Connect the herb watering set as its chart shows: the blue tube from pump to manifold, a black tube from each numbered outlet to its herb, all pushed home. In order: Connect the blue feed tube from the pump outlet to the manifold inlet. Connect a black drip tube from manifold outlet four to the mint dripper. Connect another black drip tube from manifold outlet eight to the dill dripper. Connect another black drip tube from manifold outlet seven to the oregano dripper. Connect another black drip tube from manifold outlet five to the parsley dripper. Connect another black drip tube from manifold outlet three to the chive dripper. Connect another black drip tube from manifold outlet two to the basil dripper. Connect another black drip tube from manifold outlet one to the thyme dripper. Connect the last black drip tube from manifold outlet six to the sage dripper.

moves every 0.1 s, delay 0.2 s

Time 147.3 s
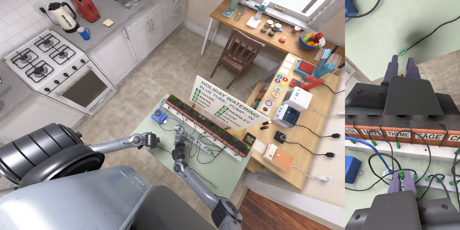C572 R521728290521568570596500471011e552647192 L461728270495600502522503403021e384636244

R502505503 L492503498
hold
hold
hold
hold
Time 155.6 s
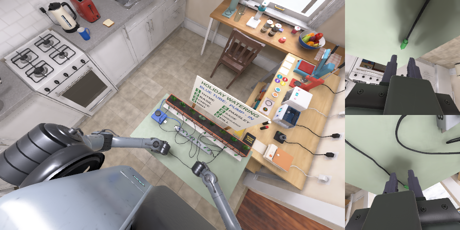C572 R561738216539590480576481562025e570639159 L457742269446581523466503406025e413648265

R526508466485491495500 L502504499501505506500
R525508467485491495500 L501504499501505505500
R523508468486491495500 L501503500501504504500
R521508471488491496500 L501502501501503504500
R517506478491493497500 L501502500500502503500
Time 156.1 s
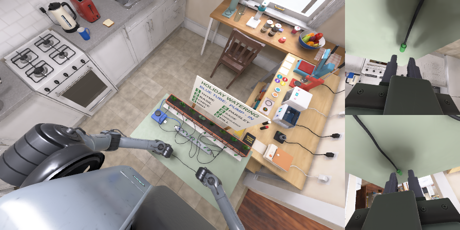C572 R574742199551579466564492577025e573638160 L458744268440575529457501410025e421649265

R511503486494496498500 L500502500500502502500
R505502494497498499500 L499501500
R501501498 L500500500500500500500
hold
hold
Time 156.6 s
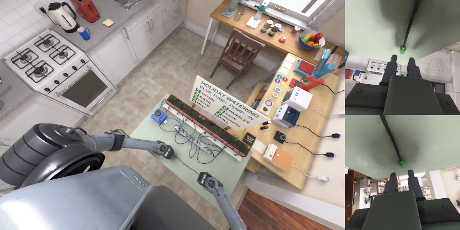C572 R581745191558572462556500583025e575637161 L458745268438572532454500411025e424649265

R499504501500499500500 L500504500500499500500
R499509502499498500500 L501508501
R499511503499498500500 L503511501500499500500
R499511503500498500500 L503512500
R499510501 L502510500
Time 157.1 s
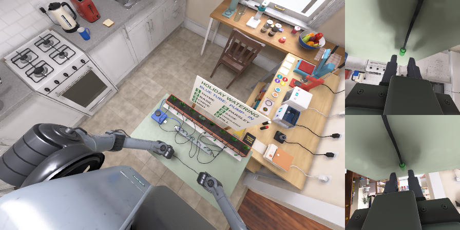C572 R580748191558572462554500584025e574638165 L458748269438572531455500411025e427649265

R499507501 L500506499
L500503500
R500501500
hold
hold
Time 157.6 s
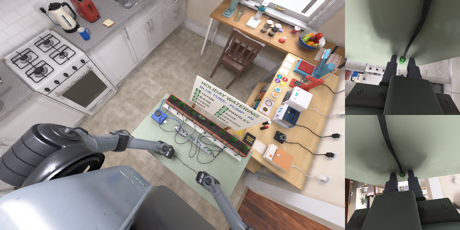C572 R580751192559572463553500585025e573639167 L459751269437572531456500410025e429650265

R500501500500500500475 L500501500500500499475
hold
hold
hold
hold
hold
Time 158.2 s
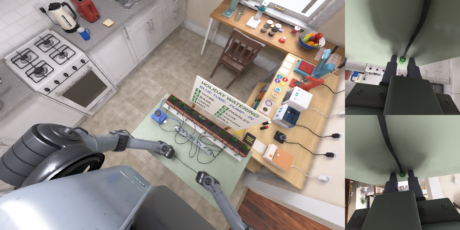C572 R580751192559572463553500585012e573639167 L459751268438572531455500410012e429650265

hold
hold
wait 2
R498496501502502501500 L502495500500499498500
R496490503505504502500 L504488498500497495500
R494482505509506503500 L509480497501495491500
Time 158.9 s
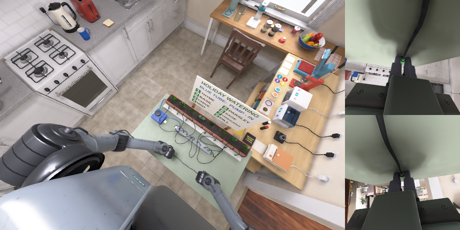C572 R579749192558573463555499584011e573639166 L460749268439573530457501410009e428650265

R492476508512508504500 L514475498501494488500
R491477514513509505500 L522474502501493486500
R489482520514509505500 L527476506501492485500
R488485524515510505500 L531479509501492485500
R488486526515510505500e502496492 L533480510501493484500
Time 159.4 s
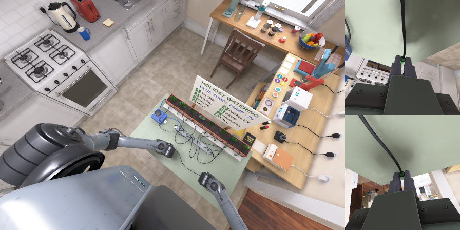C572 R574738200546585474568485572011e577633154 L470736269456586525470512405010e416648266

R488484527515509505500 L534480510501493484500
R488480528515509506500 L533479511501492484500
R487477526515510506500 L533477510501492484500
R488476526515510505500 L532475510501492484500
R488477526515510505500 L532474510501492485500
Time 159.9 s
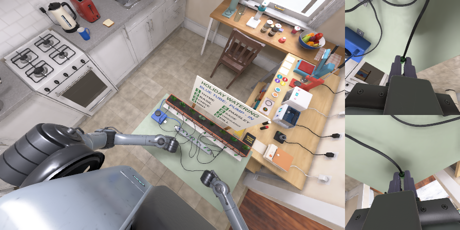C572 R568729213534594491581476554011e577631148 L487725274478595522487519403010e413647268

R488478526515509505500 L532474510501492485500
R488482526515509506500 L533477510501493484500
R488487526515509506500 L533482510501493484500
R488492526514510505500 L532487510501492484500
R488495525515510505500 L532491510501492484500
